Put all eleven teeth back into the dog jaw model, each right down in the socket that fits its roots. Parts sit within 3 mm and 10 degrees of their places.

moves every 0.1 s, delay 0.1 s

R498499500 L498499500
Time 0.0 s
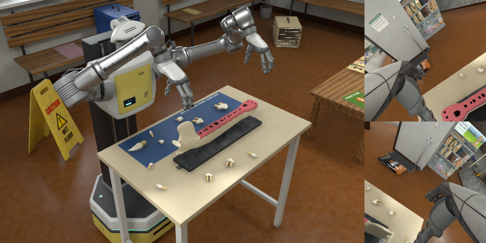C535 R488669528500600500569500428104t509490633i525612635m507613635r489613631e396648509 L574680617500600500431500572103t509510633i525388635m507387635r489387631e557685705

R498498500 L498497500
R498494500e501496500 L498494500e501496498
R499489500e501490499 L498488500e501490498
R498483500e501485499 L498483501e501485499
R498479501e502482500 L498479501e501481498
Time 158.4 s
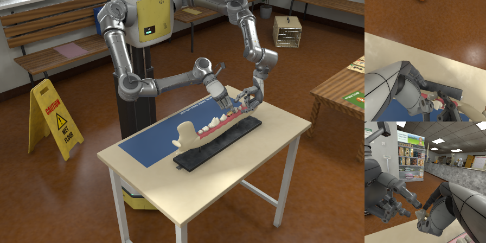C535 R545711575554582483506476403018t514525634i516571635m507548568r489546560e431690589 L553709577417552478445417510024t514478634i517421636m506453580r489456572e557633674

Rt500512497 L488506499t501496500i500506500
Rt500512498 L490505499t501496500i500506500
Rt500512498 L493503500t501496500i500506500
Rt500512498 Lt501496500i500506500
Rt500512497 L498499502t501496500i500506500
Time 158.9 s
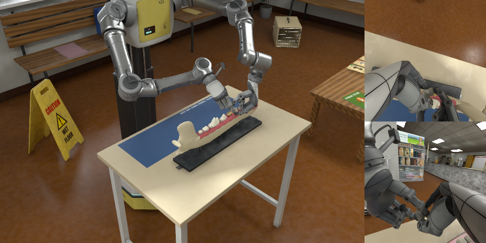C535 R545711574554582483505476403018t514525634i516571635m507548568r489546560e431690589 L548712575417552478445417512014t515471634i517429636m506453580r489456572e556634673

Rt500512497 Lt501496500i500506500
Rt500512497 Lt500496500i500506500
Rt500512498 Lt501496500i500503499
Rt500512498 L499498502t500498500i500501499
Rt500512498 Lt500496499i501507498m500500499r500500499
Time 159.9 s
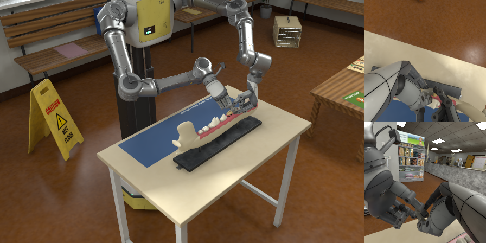C535 R545711574554582483505476403018t514525634i516571635m507548568r489546560e431690589 L548712575417552478445417512004t516465634i518437636m506453577r489456569e556634674

Rt500507499i501493499 Lt501490497m500500497r500500497
Rt500501500i500499500 Lt501490497m500500497r500499497
R500498501t500499500i500501500 L499497502
Lt501490497m500500497r500499497
R500498501t500499500i500501500 L499496502
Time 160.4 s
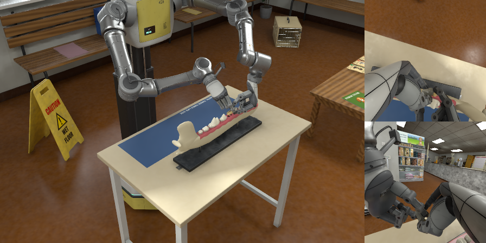C535 R545711575554582483506476403020t514524634i516573636m507548568r489546560e431690589 L548712575417552478445417512004t516465634i517437636m507452572r489455564e556634674

Lt501489497m500500497r500499498
R500498502t499496500i500504500
R500497502t499493499i500510499m500499505r500498504 L499498502t501489497i502512496m500499498r500499499
R498495502t498491499i500513499m500498508r500499506 L499498505499501497500
R494490503t499494500i500508500m499499508r500499506 L499500511499506491500
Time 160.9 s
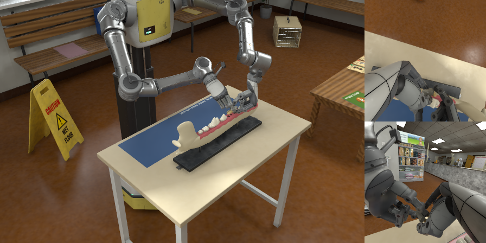C535 R545710575554582483505476403027t513520634i516578636m507548569r489546561e431690589 L548711575417552478445417512004t516466634i517438636m507452569r489454561e556634674

R486483503500499501500t500498500m499500506r500499506 L497501517498511484500
R475473501500495503500t500501500m500501504r500499505e481486485 L496501521497515477500e503466505
R465467495499491505500e469477477 L495501523496518472500e497458501
R455467484499489507500r500500502e456471473 L494500522496520471500e490458497
R454473479499488508500m500500501e451469476 L493502521496520471500e484462494
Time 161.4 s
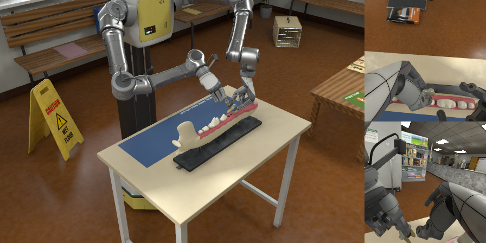C535 R535699574552584486513475404035t513515634i516586636m507547579r489544570e422684583 L548713584436576491425440529005t516466634i517438636m507451568r489454561e558617677

R463480482499491506500e459474483 L494503521496520471500e491476497
R476486489500495504500 L494506521496520471500e498493500
R490493496 L496510520496520472500e506511502
R499498500 L496513516496517476500e508521501
L497516509497511484500e504521498
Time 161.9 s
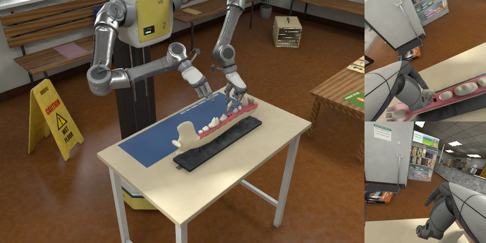C535 R518690566546588491528476407035t513515634i516586636m507547580r489544571e404673575 L546717595485599502423487562005t516466634i517438636m507451568r489454561e555606677

L498516504498505492500
R498500501
hold
hold
L501499502
